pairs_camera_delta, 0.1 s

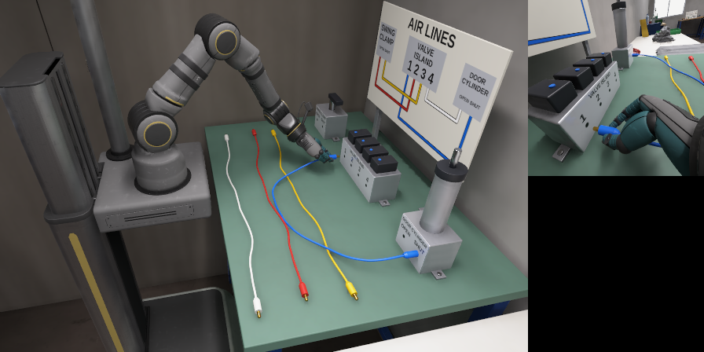R 203 -58 1142, 72 36 59, 21 70 -68, 4, tips 13 26 104, 13 49 105, 6 37 53. Base. Camera 655, 0 -82 -58

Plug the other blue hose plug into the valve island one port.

position x=+9 y=+1 z=+0 grip=-4 thumb thumb_x=+2 thumb_y=+8 thumb_z=-2 index index_x=+1 index_y=-8 index_z=-3 middle middle_x=+0 middle_y=+0 middle_z=+0 | base forward=+0 left=+0 turn_left=+0.0
